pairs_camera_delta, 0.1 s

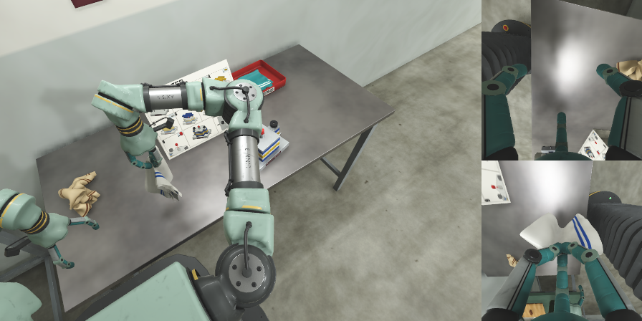R -260 5 736, 5 57 82, 1 82 -57, 0, tips 0 -5 147, 5 3 147, -10 7 147. L -506 245 754, 5 57 82, -95 -21 21, 119, tips 0 68 147, 58 -34 147, -58 -34 147. Base. Camera 913, -5 -57 -82

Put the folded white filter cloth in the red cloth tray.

R: position x=+13 y=-24 z=-10 rotation rx=+0.0 ry=+0.9 rz=+1.2 grip=+50 thumb thumb_x=+0 thumb_y=+34 thumb_z=-26 index index_x=-38 index_y=-22 index_z=-40 middle middle_x=+38 middle_y=-23 middle_z=-37 | L: position x=+0 y=+0 z=+0 grip=+1 thumb thumb_x=+0 thumb_y=+0 thumb_z=+0 index index_x=+0 index_y=+0 index_z=+0 middle middle_x=+0 middle_y=+0 middle_z=+0 | base forward=+0 left=+0 turn_left=+0.0
